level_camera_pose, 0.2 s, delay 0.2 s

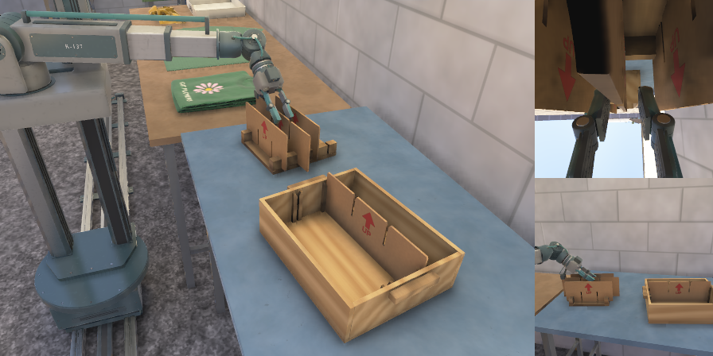R 40 514 1035, 36 65 -67, 88 0 47, 28. Camera 1484, 0 57 82, 100 0 0
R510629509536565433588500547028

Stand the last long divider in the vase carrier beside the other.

R510630509536565433588500548000
